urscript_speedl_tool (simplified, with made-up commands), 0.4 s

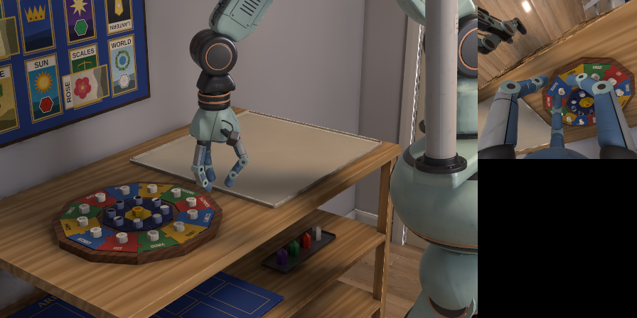R -52 565 1293, -1 100 0, -99 -1 11, 33, tips 0 -24 146, 22 12 146, -22 12 146. Base. Camera 707, 0 37 93, 100 1 0

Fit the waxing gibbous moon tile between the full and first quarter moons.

halt
